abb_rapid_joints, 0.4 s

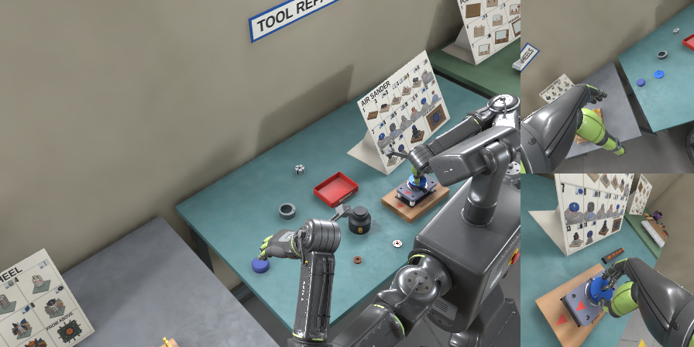R joints 87 67 -103 137 -127 111 -38, 342 -337 968, 2 -2 -100, 30 -95 3, 31, tips 13 25 124, 26 77 126, 6 65 122, -10 43 56, -22 42 51. L joints 100 88 -43 130 102 -105 44, 291 341 1248, 0 0 -100, -100 0 0, 96, tips 15 12 123, 21 -106 124, 4 -106 125, -13 -107 122, -28 -104 102. Torso joints 472. Base. Camera -247 866 2266, 55 -47 -69, -72 -69 -10
T_ROB_R: MoveAbsJ [86.6,67.1,-103.4,136.9,-126.7,110.5,-38.3], vmax, fine, tool0;
T_ROB_R: g_MoveTo 30.5;
T_ROB_R: Set_thumb [12.7,25.5,123.5];
T_ROB_R: Set_index [25.6,77.2,126.2];
T_ROB_R: Set_middle [6.3,64.8,121.9];
T_ROB_R: Set_ring [-10.1,43.4,55.7];
T_ROB_R: Set_little [-22.0,41.5,50.7];
T_ROB_L: MoveAbsJ [99.7,88.1,-43.1,130.4,102.5,-105.4,43.7], vmax, fine, tool0;
T_ROB_L: g_MoveTo 96.0;
T_ROB_L: Set_thumb [15.1,12.0,123.1];
T_ROB_L: Set_index [21.1,-105.7,124.2];
T_ROB_L: Set_middle [4.0,-106.2,125.3];
T_ROB_L: Set_ring [-12.6,-106.9,121.5];
T_ROB_L: Set_little [-28.2,-104.4,102.2];
Set_torso [471.6];
Set_base [0.0,0.0,0.0];

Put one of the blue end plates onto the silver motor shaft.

T_ROB_R: MoveAbsJ [85.2,66.8,-104.2,136.4,-128.4,109.5,-37.7], vmax, fine, tool0;
T_ROB_R: g_MoveTo 15.5;
T_ROB_R: Set_thumb [16.5,44.9,117.9];
T_ROB_R: Set_index [22.9,59.7,123.0];
T_ROB_R: Set_middle [6.3,65.4,122.3];
T_ROB_R: Set_ring [-10.2,43.6,55.6];
T_ROB_R: Set_little [-21.7,41.5,50.6];
T_ROB_L: Set_thumb [15.0,12.0,123.1];
Set_base [-0.2,-0.1,0.0];
